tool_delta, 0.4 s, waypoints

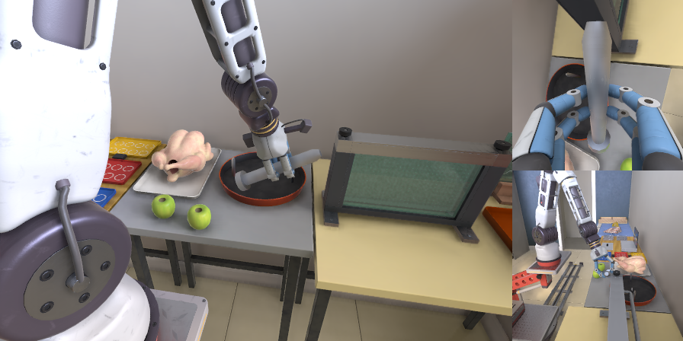R 72 367 589, 32 86 39, 7 39 -92, 22, tips 19 -18 146, 18 20 146, -18 19 146, -18 -18 145. Base. Camera 520, 1 55 84, 100 -3 0

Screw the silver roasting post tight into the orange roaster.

R497444496514537465485t500533482i500454470m500454470r500545471
